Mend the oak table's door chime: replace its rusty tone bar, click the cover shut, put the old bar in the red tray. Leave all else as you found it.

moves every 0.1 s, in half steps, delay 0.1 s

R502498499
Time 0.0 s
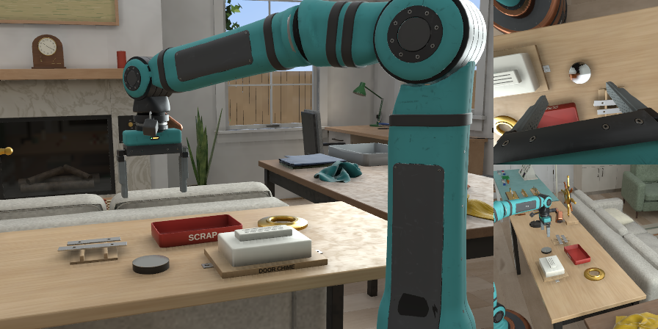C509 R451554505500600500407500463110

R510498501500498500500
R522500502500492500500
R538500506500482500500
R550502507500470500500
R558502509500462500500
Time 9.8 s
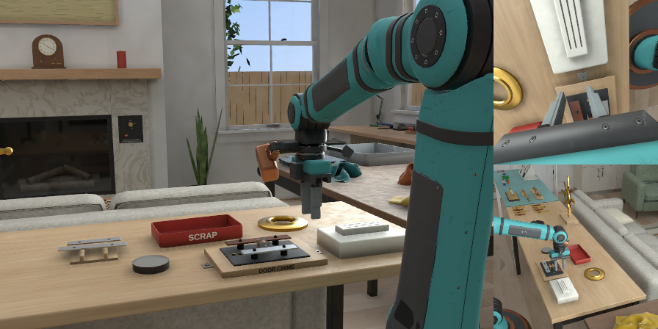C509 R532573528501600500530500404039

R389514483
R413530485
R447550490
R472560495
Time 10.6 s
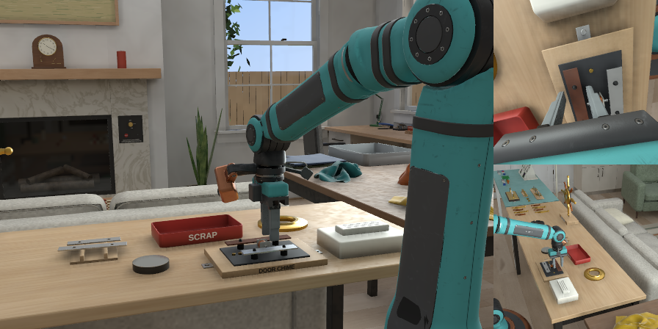C509 R511586526501600500530500404039

hold
hold
R501498498500500500461
hold
hold
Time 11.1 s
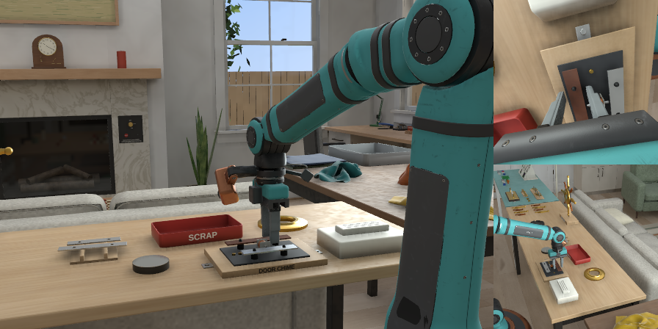C509 R511586526500600500530500404027

hold
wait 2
R501480498
R502464501
R509450513
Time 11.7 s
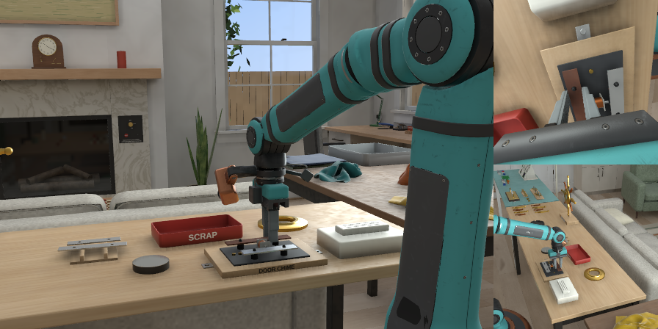C509 R511586526500600500530500404024

R520452528
R539466558
R554482585
R568494605
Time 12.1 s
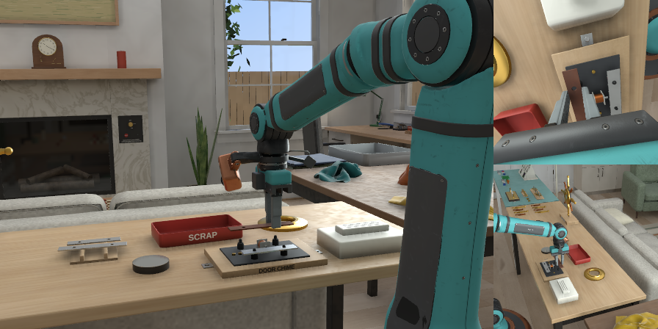C509 R514578530500600500530500405024

R571504609
R562522593
R549544573
R530566543
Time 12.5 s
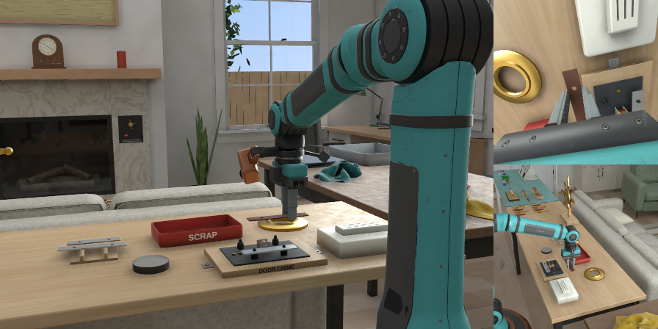C509 R526580549500600499529499404024

R515574521502500501500
R505564505
R500544500502500501512
R501522498
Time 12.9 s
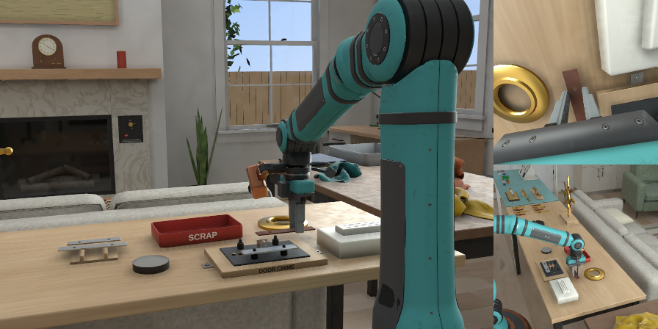C509 R529591553500600500529500404024

hold
R501500498
hold
hold
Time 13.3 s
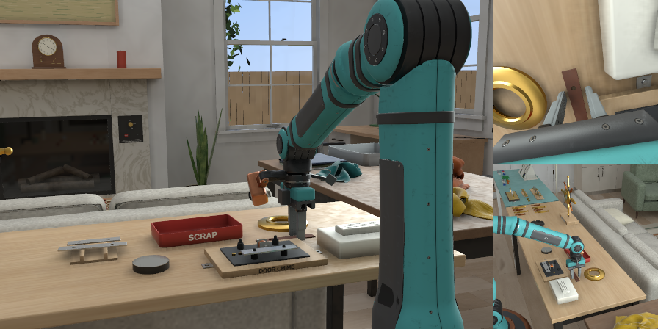C509 R529593553500600500529500404036

R500480500
R499460498
R495426497
R487404495
R465406491
